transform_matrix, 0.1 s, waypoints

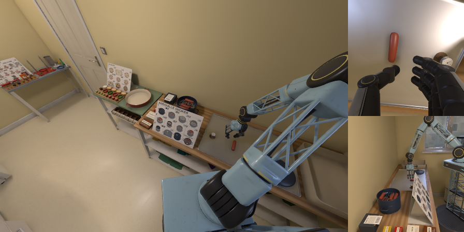R 489 -365 96, 1 3 -100, 46 89 3, 31, tips 0 -28 176, 30 26 178, 0 26 178, -30 26 178. Base. Camera 19 193 933, 66 -9 -74, -13 -99 0
matrix: -0.886 0.464 0.006 0.489 0.464 0.886 0.029 -0.365 0.008 0.029 -1.000 0.096; gripper: 0.031; thumb: 0.000 -0.028 0.176; index: 0.030 0.026 0.178; middle: 0.000 0.026 0.178; ring: -0.030 0.026 0.178
base: 0.000 0.000 0.000

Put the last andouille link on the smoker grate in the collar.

matrix: -0.818 0.576 -0.006 0.449 0.576 0.818 0.004 -0.397 0.007 0.000 -1.000 0.084; ring: -0.030 0.025 0.178
base: 0.001 0.000 0.000
